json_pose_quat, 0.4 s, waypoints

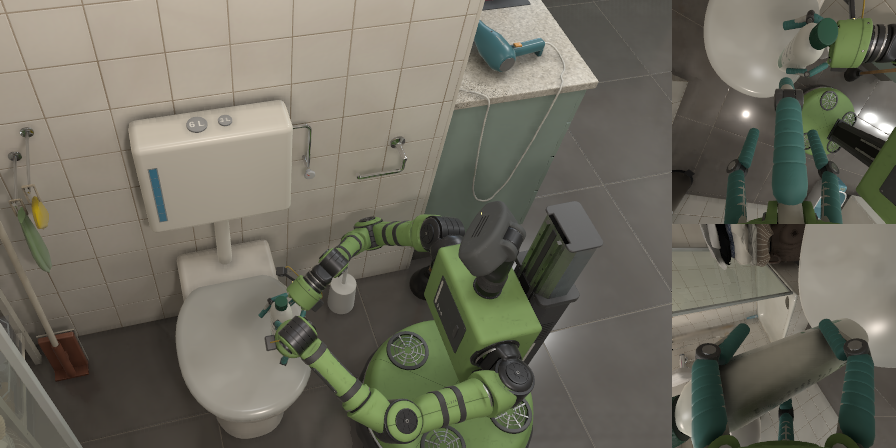R 538 -151 189, 79 35 -50, -19 -63 -75, 88. L 527 -18 342, -4 -40 -92, -53 -77 36, 75. Camera 729 710 1846, -21 -55 -80, -96 27 7
{"right": {"position": [0.538, -0.151, 0.189], "rotation": [0.334, -0.824, 0.268, -0.372], "gripper": 0.088}, "left": {"position": [0.527, -0.018, 0.342], "rotation": [0.202, 0.940, -0.273, 0.036], "gripper": 0.075}}

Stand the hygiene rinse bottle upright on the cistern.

{"right": {"position": [0.527, -0.210, 0.296], "rotation": [0.287, -0.786, 0.364, -0.408], "gripper": 0.066}, "left": {"position": [0.526, -0.012, 0.349], "rotation": [0.257, 0.932, -0.251, 0.050]}}
